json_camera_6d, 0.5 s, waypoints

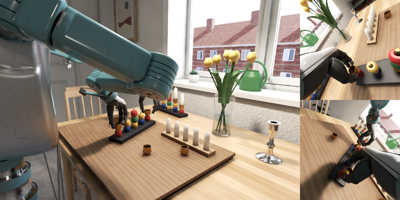R -135 97 807, 0 97 23, 50 -20 84, 34, tips 15 22 124, 24 71 125, 6 71 125. L -7 54 996, 0 98 22, -100 -2 9, 34, tips 15 -21 125, 24 -71 125, 6 -71 125. Base. Camera 374, 0 -97 -23
{"right": {"position": [-0.135, 0.097, 0.807], "rotation": [-0.865, -0.114, 0.489, 0.502, -0.202, 0.841], "gripper": 0.034, "thumb": [0.015, 0.022, 0.124], "index": [0.024, 0.071, 0.125], "middle": [0.006, 0.071, 0.125]}, "left": {"position": [-0.007, 0.054, 0.996], "rotation": [-0.088, 0.221, -0.971, -0.996, -0.017, 0.086], "gripper": 0.034, "thumb": [0.015, -0.021, 0.125], "index": [0.024, -0.071, 0.125], "middle": [0.006, -0.071, 0.125]}, "base": [0.000, 0.000, 0.000]}

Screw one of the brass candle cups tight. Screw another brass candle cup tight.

{"right": {"position": [-0.133, 0.099, 0.801], "rotation": [-0.798, -0.130, 0.589, 0.603, -0.186, 0.776], "gripper": 0.019, "thumb": [0.015, 0.033, 0.123], "index": [0.023, 0.061, 0.124], "middle": [0.007, 0.064, 0.124]}, "left": {"position": [-0.011, 0.054, 0.994], "rotation": [-0.216, 0.218, -0.952, -0.976, -0.045, 0.211], "gripper": 0.012, "thumb": [0.017, -0.040, 0.121], "index": [0.023, -0.059, 0.123], "middle": [0.006, -0.060, 0.122]}, "base": [0.000, 0.000, 0.000]}
